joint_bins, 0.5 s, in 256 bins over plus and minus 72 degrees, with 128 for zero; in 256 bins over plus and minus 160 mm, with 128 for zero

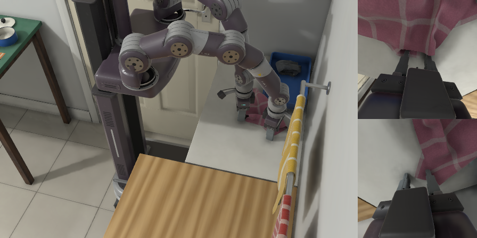R joints -11 68 20 57 3 33 -155, 543 -89 813, 2 3 -100, 28 96 4, 44. L joints -31 55 29 79 -3 19 48, 405 -17 813, -1 3 -100, 23 -97 -3, 42. Torso joints 787. Base. Camera 504 -1157 2070, -20 63 -75, 96 26 -4

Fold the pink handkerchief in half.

126 130 126 126 128 130 130 32 130 125 130 132 126 125 128 29 128 128 128 128
